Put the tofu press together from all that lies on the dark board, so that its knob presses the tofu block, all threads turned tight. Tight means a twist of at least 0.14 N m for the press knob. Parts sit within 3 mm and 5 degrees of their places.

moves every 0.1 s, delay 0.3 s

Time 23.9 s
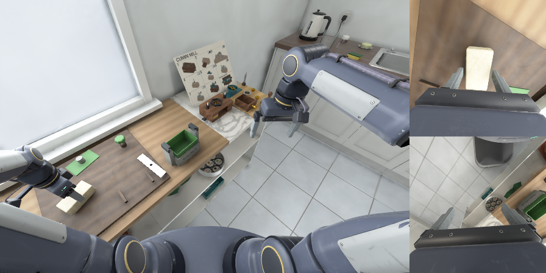C549 R554598335500600500400500498110e580537261 L380650305500600500408500540067e418539260

hold
hold
hold
L501499499500500500496
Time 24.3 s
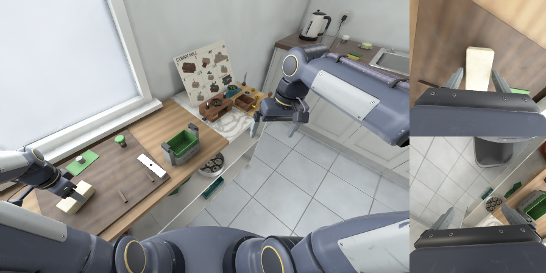C549 R554598335500600500400500498110e580537261 L380650305500600500408500540067e417539261

hold
L501499499500500500496
hold
L501500499501500500496
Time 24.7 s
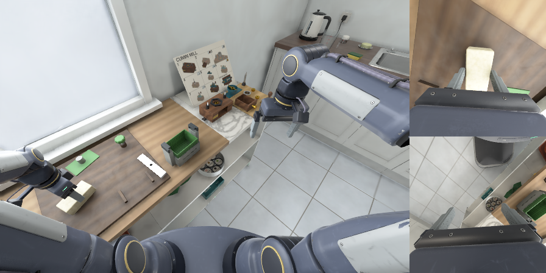C549 R554598335500600500400500498110e580537261 L380650305500600500408500540060e417539261

hold
L500500499500500500496
hold
L500499499500500500496
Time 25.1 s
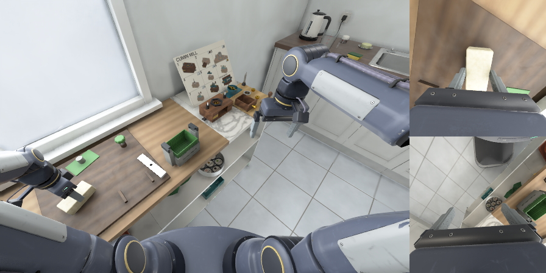C549 R554598335500600500400500498110e580537261 L380650305500600500408500540056e417539261

L500499499500500500506
L500499499500500500506
L500500499500500500506
L500500499500500500506
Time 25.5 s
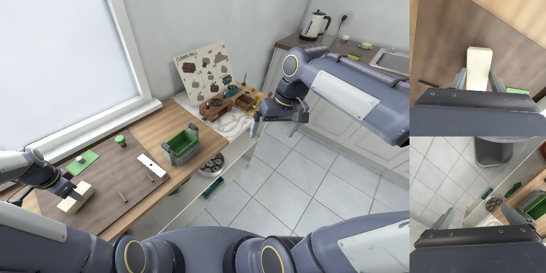C549 R554598335500600500400500498110e580537261 L380650305500600500408500540052e417539261

hold
L500500499500500500506
hold
L500500499500500500506
hold
L500500499500500500506
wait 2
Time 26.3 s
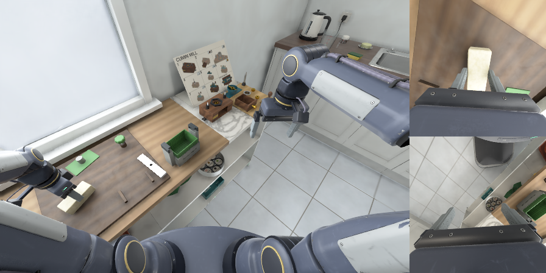C549 R554598335500600500400500498110e580537261 L380650305500600500408500540048e417539261

L501495499500500500506
L501489499
L500477499
L500467500
L504456501501501500500
L508448504501502500506
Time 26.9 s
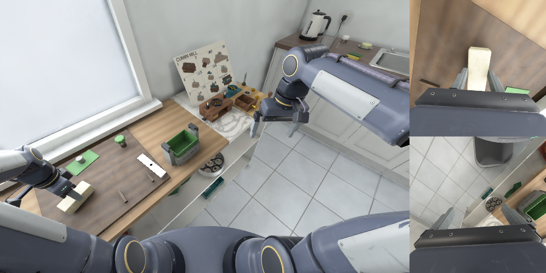C549 R554598335500600500400500498110e580537261 L380649305501600500408501540047e418539260

L517448510500503500500
L526453518500504500500
L536467525500504500500
L543478529500505500500
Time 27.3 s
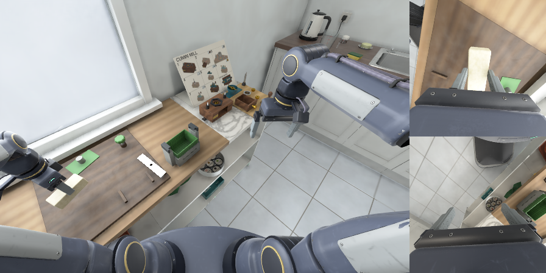C549 R554598335500600500400500498110e580537261 L381632306500600501409500541047e422537250

L547489531500505500500
L547495532500505500500
L548499532500505500500
L548499532500505499506
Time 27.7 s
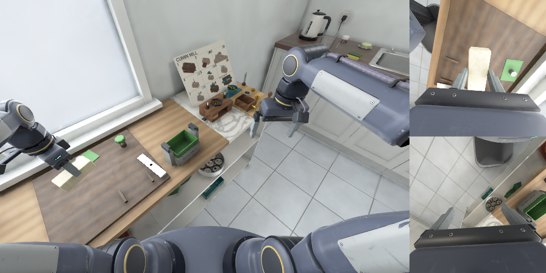C549 R554598335500600500400500498110e580537261 L395618315500600500411500546047e422537246

L549499533501505499500
L547498532501505500500
L548498532501505500500
L548499532500505500500
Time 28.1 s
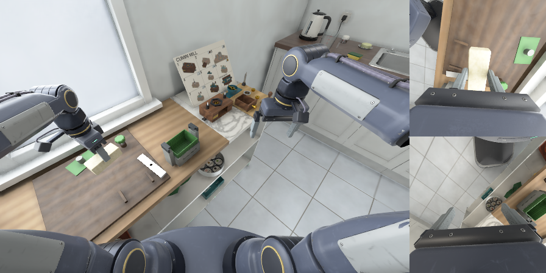C549 R554598335500600500400500498110e580537261 L417617331500600499415500553047e421537257

L549499533500505499500
L547499532500505500500
L547498532501505500500
L547498531501505500500
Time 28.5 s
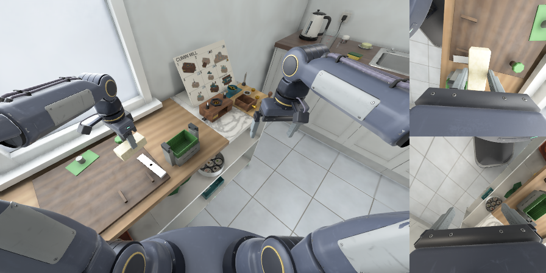C549 R554598335500600500400500498110e580537261 L436617345500600500419500559046e424539272

L545499530500504499500
L541500527500503500500
L532502521501502500500
L524504515
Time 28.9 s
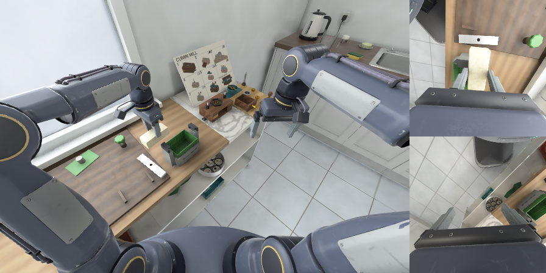C549 R554598335500600500400500498110e580537260 L456617358500600500424500565046e432542288

L513505509501501499506
L507505504
L502503501500500500500
hold
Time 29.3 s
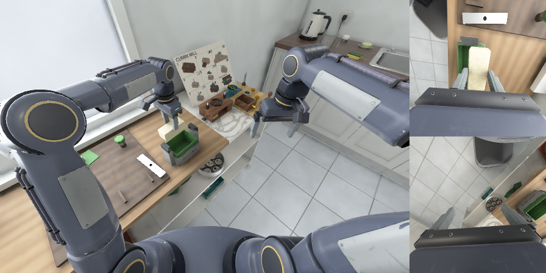C549 R554598335500600500400500498110e579537260 L468618367500600500425500566046e438546296

hold
hold
hold
hold
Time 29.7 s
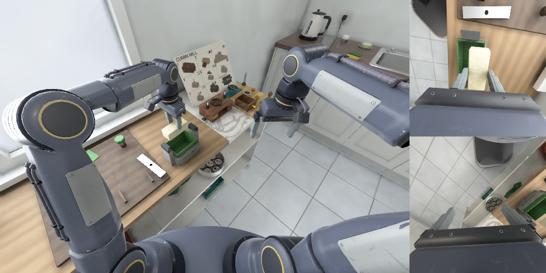C549 R554598335500600500400500498110e579537260 L469620367500600500425500567046e438546297

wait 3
L499499498
hold
L499498499
hold
hold
L503501496
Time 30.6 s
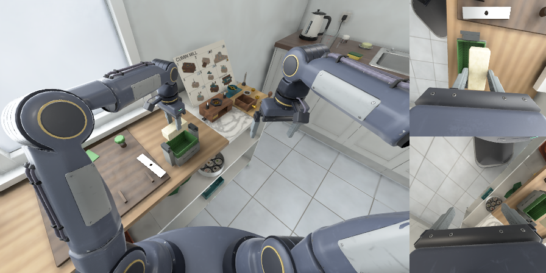C549 R554598335500600500400500498110e579537260 L469620367500600500425500567046e438546297

L506503493
L510509490
L511516489
L509524491
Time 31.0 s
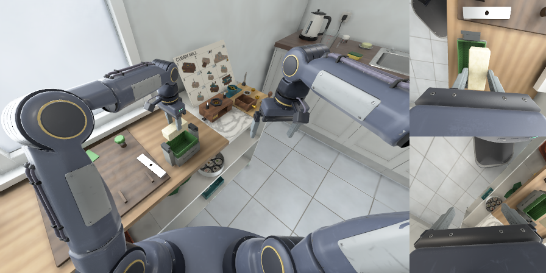C549 R554598335500600500400500498110e580537260 L470620367500600500425500567046e438546297

L504527495
L501529497
L500528498
L499524499500499500500
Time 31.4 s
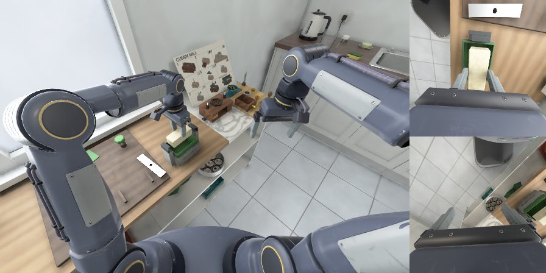C549 R554598335500600500400500498110e579537260 L474630363500600500425500567046e439546297

L499520499
L499517499
L500515499
L500512499
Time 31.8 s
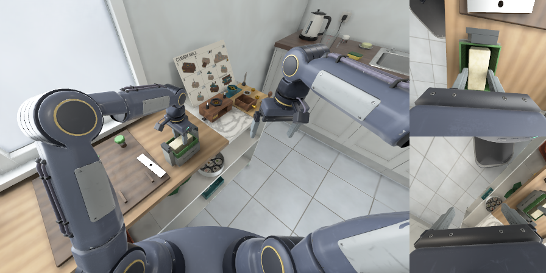C549 R554598335500600500400500498110e579537260 L474641363500600500425500566046e440549301

L500509499
L500504499
hold
hold
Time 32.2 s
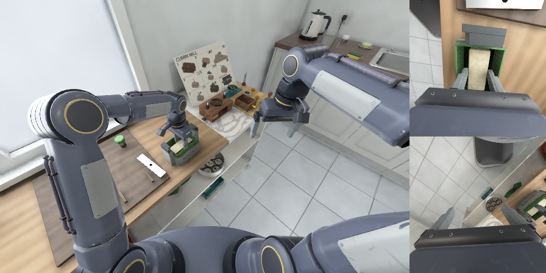C549 R554598335500600500400500498110e579537260 L474646363500600500425500566046e440550302

hold
L500499499500500500515
hold
hold
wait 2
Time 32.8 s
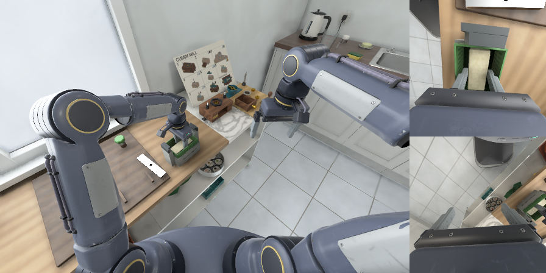C549 R554598335500600500400500498110e579537260 L474647363500600500425500566053e441551303

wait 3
L499494499
L499487499
L500474499
L499463499
L491456498
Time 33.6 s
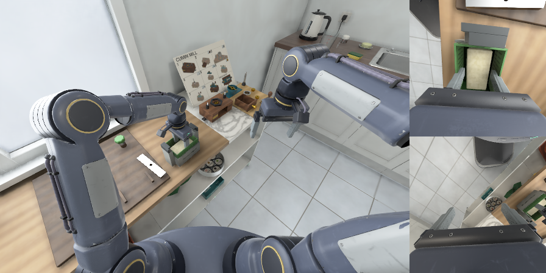C549 R554598335500600500400500498110e579537260 L474647363500600500425500566061e440550303

L480455496
L464466494500499500500
L452481492500498500500
L445493491500497500500
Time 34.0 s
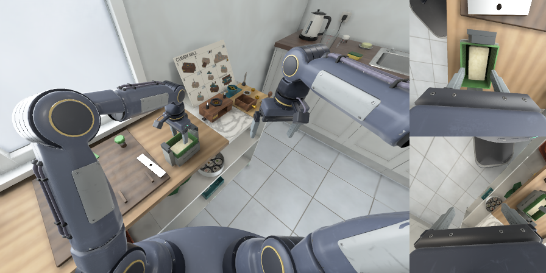C549 R554598335500600500400500498110e579537260 L472631363500600500425500566061e437546295

L446499491500497500500
L445502491500497500500
L445503491500497500500
L445504491500496500500
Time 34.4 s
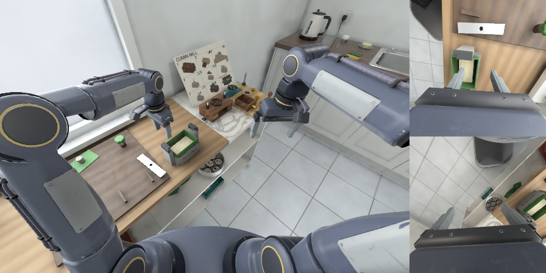C549 R554598335500600500400500498110e580537260 L452624360500600500423500564061e429543287

L446506491500496500500
L445508490500496501500
L446508491500497501500
L446510491500497500500
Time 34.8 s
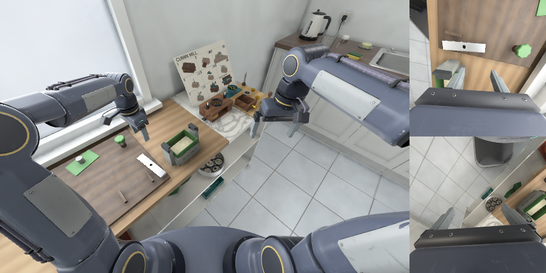C549 R554598335500600500400500498110e580537261 L430625357501600500420500560061e422543282

L447511491500497500500
L447512491500496500500
L446512491500496501500
L447512492500497501500
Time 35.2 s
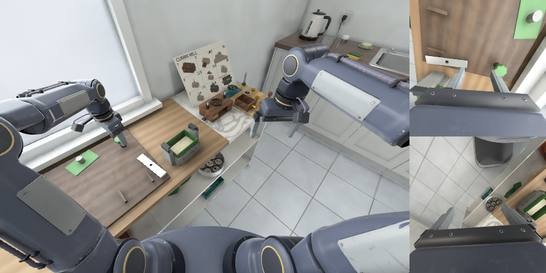C549 R554598335500600500400500498110e580537261 L408630353501600500417501556061e417544280

L447513491500497500500
L448513491500497500500
L449512491501496500500
L457509493501497501500
